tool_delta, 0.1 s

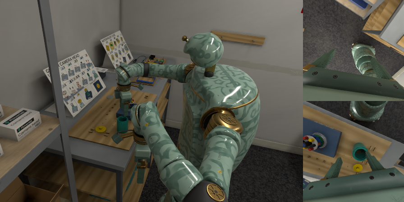R -96 602 941, 1 100 1, 34 1 -94, 72. L 9 565 530, 0 100 0, -1 0 100, 110. Base. Camera 1586, 4 50 87, 100 -8 0

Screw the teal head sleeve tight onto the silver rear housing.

R488522512500499484500 L500500500 B500500500
